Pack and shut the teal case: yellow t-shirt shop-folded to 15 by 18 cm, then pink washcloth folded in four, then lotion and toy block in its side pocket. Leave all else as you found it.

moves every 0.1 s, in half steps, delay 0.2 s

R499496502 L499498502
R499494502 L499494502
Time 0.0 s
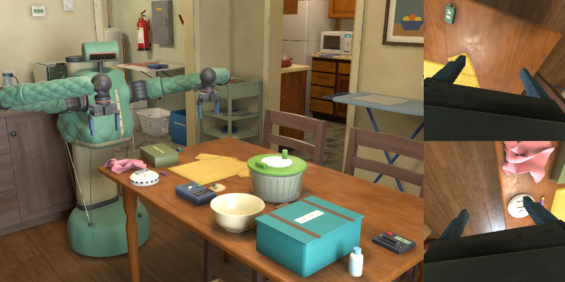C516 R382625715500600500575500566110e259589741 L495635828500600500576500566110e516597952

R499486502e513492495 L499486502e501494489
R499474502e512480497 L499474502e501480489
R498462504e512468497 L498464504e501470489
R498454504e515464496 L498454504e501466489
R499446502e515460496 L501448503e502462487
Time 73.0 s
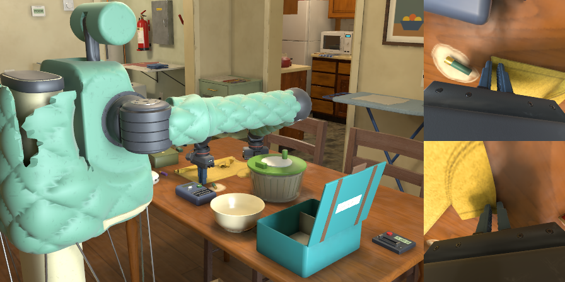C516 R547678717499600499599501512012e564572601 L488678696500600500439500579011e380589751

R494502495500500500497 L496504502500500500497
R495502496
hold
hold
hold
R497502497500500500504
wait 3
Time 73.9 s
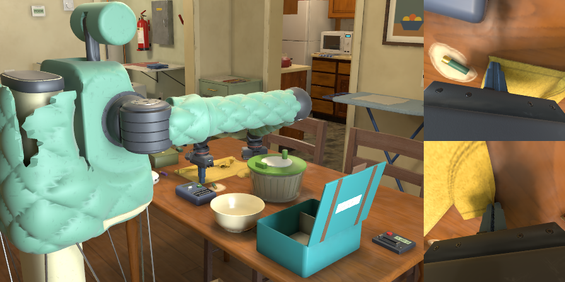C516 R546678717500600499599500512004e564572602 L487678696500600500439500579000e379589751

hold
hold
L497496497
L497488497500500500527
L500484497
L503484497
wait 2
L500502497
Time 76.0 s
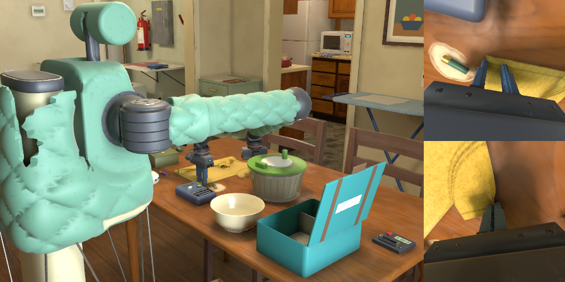C516 R546678717500600500599500512004e564572602 L487678697500600500439500579027e379588751

L494504501500500500493
hold
L496504502498500499497
L495504503
L493504502500500500496
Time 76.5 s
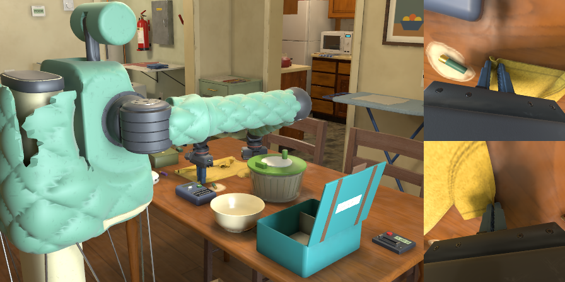C516 R546678717500600500599500512004e564572602 L487678698500600500439500579012e378588751

L493504502
L494504501500500500497
hold
hold
hold
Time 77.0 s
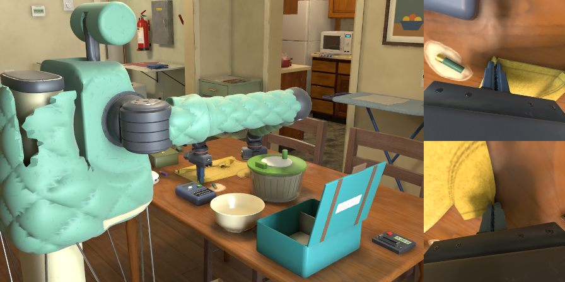C516 R546678717500600500599500512004e564572602 L486678698501600500438501579003e376588751

hold
L498504499502500501504
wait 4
R497494497500506500500 L497500497
R497482497500512500500 L496496499
R496468499500522500500 L497490500
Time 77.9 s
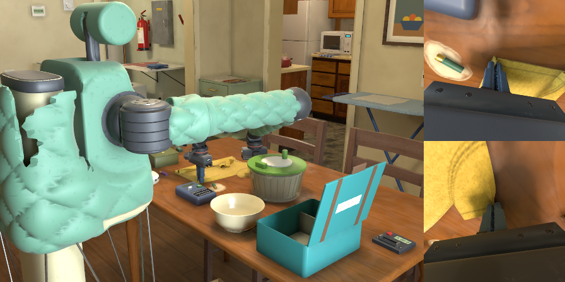C516 R546678717500600499599500510004e564571602 L486678699500600500438500579003e377588751

R495458503500528500500 L498486499
R492456506501530498500 L497484497
R490462510500530500500 L496486499
R489464514500530500500 L496488502498500499500
R486464517500530500500 L497490503497500497500
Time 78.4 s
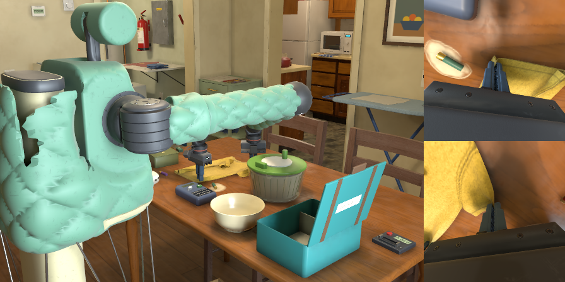C516 R544669718500600500599500486004e564566602 L485676699500600500438500579003e375586751

R483466520500530500500 L496490505495500496500
R481468523500530500500e473494532 L495490503494500495500
R478472523500530500500 L493490505491500492500
R476470526501532498500 L493490505489500491500
R476474529501532498500 L493490505489500491500
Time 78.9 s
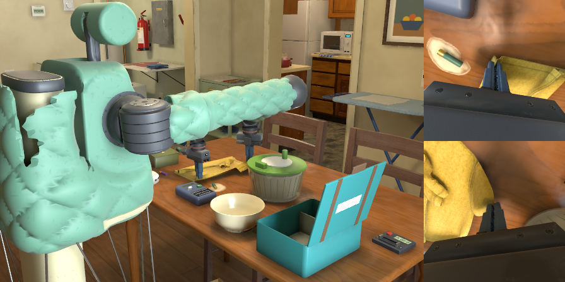C516 R540662725500600499592500460004e559561607 L484674701504600495439506579003e369586751

R476478532502530501500 L493492505489500491500
R473482532502530501500 L494492508489500491500
R476484532500530500500 L494494508489500491500
R472486534500530500500 L492494506491500492500
R472488534500530500500 L492494506491500492500e476496498
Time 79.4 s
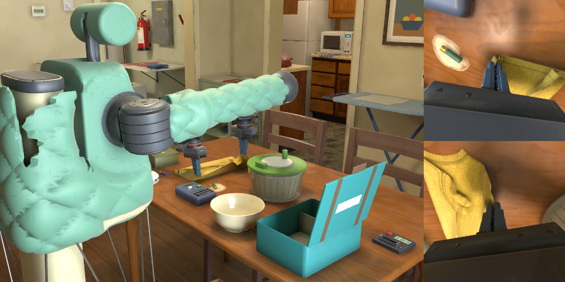C516 R534657734500600500577500437004e553559614 L482672703512598485440519578003e360586750

R470492533501530498500 L495494506489500491500
R472494534501530498500 L494496508489500491500
R472498534500528500500 L492498506489500491500
R471500535500530500500 L492498506489500491500
R472504534501530498500 L492498506489500491500
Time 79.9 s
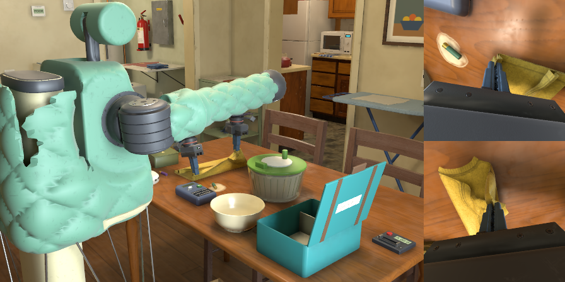C516 R526656743500600500558500418004e544560623 L480672705519595476442531575003e352586749

R473506532501530498500 L492498506489500491500
R476508532503530500500 L493500505488500493500
R476510529502530501500 L493500505489500494500
R477512528500530500500 L495500506491500492500
R478516526500532500500 L493502505489500491500
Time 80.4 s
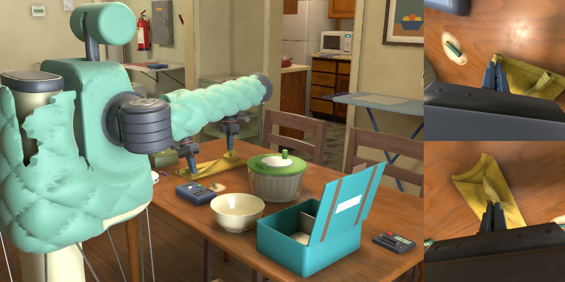C516 R519658753500600500533500406004e535564631 L479672708526591467444542572003e345586747

R478518523501532498500 L495502503489500491500
R483520520501530498500 L495502503489500491500
R483522517501530498500 L496502502489500491500
R486524514500530500500 L496504502489500491500
R488524511500530500500 L497504500489500491500
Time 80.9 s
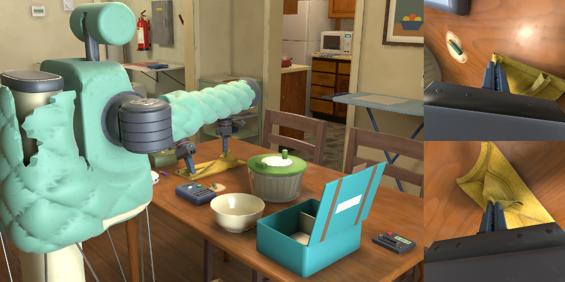C516 R514664759500600500506500400004e526570638 L477674710533585458448553567003e340588746

R494524508501530498500 L497504500489500491500
R493524505503528500500 L498504499491500492500
R496520502503524500500 L500502500492500494500
R498514499500518500500 L500500497494500495500
R500508497500512500500 L498500496
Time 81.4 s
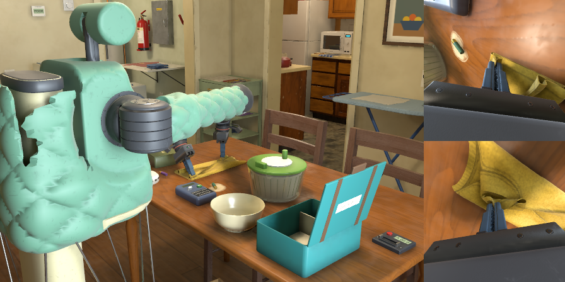C516 R512671762500600500482500402004e521575640 L477675710538579452452562562003e337589745

R501502496500506500500 L500498497498500499500
hold
R498498496
hold
hold
R502488491500496500500 L500496497502500501500
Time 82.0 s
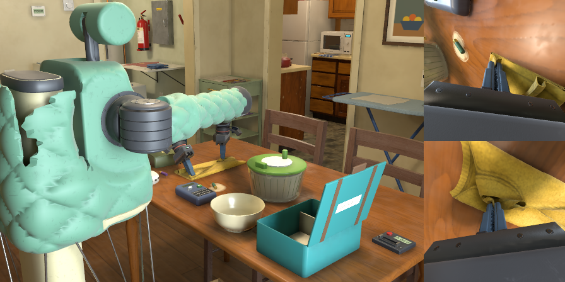C516 R512673762500600500474500403004e520577641 L477676710540577449453564560003e336590744

R506480487500490500500 L501494496503500503500
R512470482500482500500 L502492494506500505500
R515466479500476500500 L504492493509500508500
R518462476500474500500 L504492493509500508500
R516464474500474500500 L504492493511500506500
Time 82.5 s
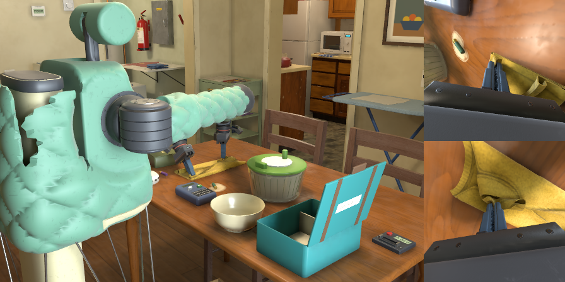C516 R514669760500600500484500401004e525572638 L477675710538579452451561562003e338589745

R516462474502474501500 L504490493511500506500e521496507
R516462474502474501500 L503490490509500508500e526490509
R516464474500474500500 L505492488509500508500e528498507
R516464474500472500500 L506492489511500509500e528502507
R516464474500472500500 L503492490511500509500e531500507
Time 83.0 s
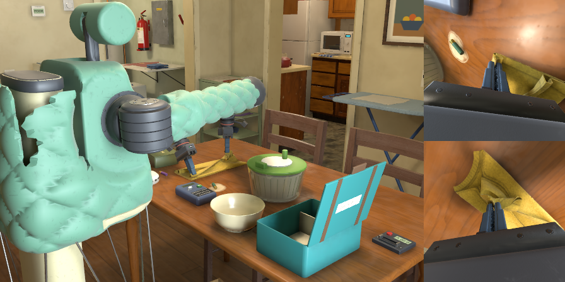C516 R518661754500600500508500400004e533565632 L478673709533585459448552567003e341587746

R517460473500472500500 L505492488512500510500
R517458473500474500500 L507492488512500510500
R519460471500472500500e510486490 L509492486514500511500
R520470470500472500500e511494493 L507492488514500511500
R521476471500472500500 L506494487514500511500
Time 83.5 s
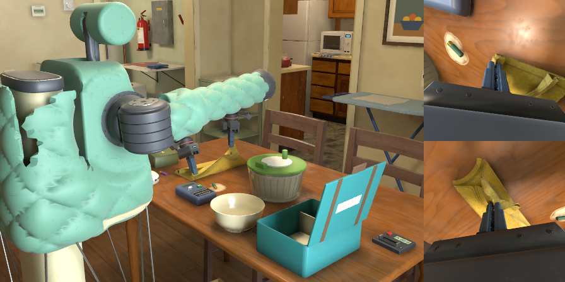C516 R523652748500600500532500405004e541557626 L480672706525591468444541572003e348586748

R521490471500474500500 L507498485514502511500
R519500471500476500500 L509500486514502509500
R520508470500476500500 L509502486514500509500
R518514468500476500500 L507506485512500510500
R520520470500478500500 L507506485512500510500
